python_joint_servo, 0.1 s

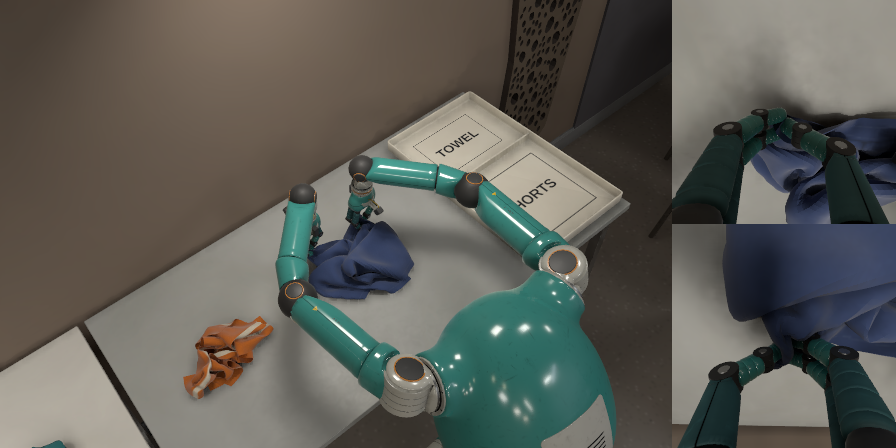R joints 112 32 -70 52 85 -90 -54, 658 -62 857, 5 1 -100, -14 99 0, 0, tips 0 -7 142, 12 9 144, -12 8 144. L joints 110 41 -67 58 -96 93 -38, 658 126 874, 5 0 -100, 18 -98 1, 0, tips 0 4 142, 12 -6 145, -12 -7 144. Torso joints 382. Base. Camera -383 630 2367, 55 -32 -77, -57 -82 -7
right.servo_j([1.962, 0.555, -1.214, 0.899, 1.480, -1.575, -0.948])
right.gripper.move(0.000)
right.move_thumb(0.000, -0.007, 0.142)
right.move_index(0.012, 0.009, 0.144)
right.move_middle(-0.012, 0.008, 0.144)
left.servo_j([1.925, 0.712, -1.165, 1.020, -1.669, 1.625, -0.670])
left.gripper.move(0.000)
left.move_thumb(0.000, 0.004, 0.142)
left.move_index(0.012, -0.006, 0.145)
left.move_middle(-0.012, -0.007, 0.144)
torso.move(0.382)
base.move(0.000, 0.000, 0.000)

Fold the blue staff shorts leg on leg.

right.servo_j([1.989, 0.596, -1.194, 0.955, 1.478, -1.603, -0.916])
right.move_thumb(0.000, 0.011, 0.132)
right.move_index(0.012, -0.007, 0.138)
right.move_middle(-0.012, -0.007, 0.137)
left.servo_j([1.953, 0.735, -1.159, 1.049, -1.670, 1.643, -0.668])
left.move_thumb(0.000, -0.013, 0.132)
left.move_index(0.012, 0.009, 0.137)
left.move_middle(-0.012, 0.008, 0.137)
